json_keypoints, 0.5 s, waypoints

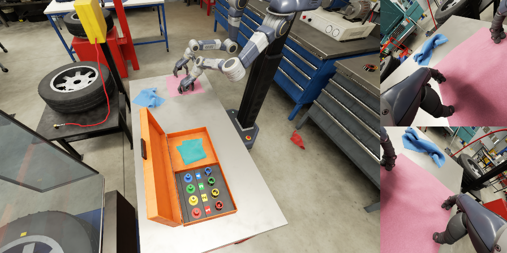R 482 -180 18, -6 1 -100, 100 -6 -6, 68, tips 15 6 124, 23 88 126, 6 90 125, -10 40 66, -22 39 59. L 491 25 18, -7 0 -100, -100 5 7, 67, tips 15 -6 124, 24 -87 125, 6 -90 125, -10 -40 66, -21 -39 60. Base. Camera 720 992 817, -16 -61 -77, -97 26 -1
{"right": {"points": [488.8, -181.0, 137.7, 437.8, -177.7, 20.5, 525.6, -182.6, 15.3], "thumb": [14.7, 5.8, 124.4], "index": [23.5, 87.5, 125.8], "middle": [6.3, 90.2, 125.3], "ring": [-9.7, 40.2, 65.8], "little": [-21.6, 38.7, 59.1]}, "left": {"points": [499.3, 24.6, 137.7, 448.1, 27.2, 20.8, 534.8, 22.5, 15.1], "thumb": [14.9, -6.5, 124.3], "index": [23.7, -87.1, 125.5], "middle": [6.4, -90.0, 125.2], "ring": [-10.3, -40.0, 65.7], "little": [-21.5, -39.0, 59.9]}, "base": [0.0, 0.0, 0.000]}

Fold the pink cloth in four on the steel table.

{"right": {"points": [483.8, -179.8, 137.3, 439.8, -177.1, 16.9, 529.9, -182.2, 17.7], "thumb": [14.7, 4.0, 124.3], "index": [23.5, 89.2, 125.7], "middle": [6.4, 90.0, 125.2], "ring": [-9.8, 40.4, 65.2], "little": [-21.0, 38.8, 59.2]}, "left": {"points": [491.4, 25.1, 137.9, 448.3, 27.2, 17.2, 538.0, 22.2, 18.5], "thumb": [14.9, -4.7, 124.3], "index": [23.7, -88.4, 125.5], "middle": [6.5, -89.9, 125.0], "ring": [-10.4, -40.0, 65.9], "little": [-21.2, -39.0, 59.9]}, "base": [0.1, 0.1, 0.000]}
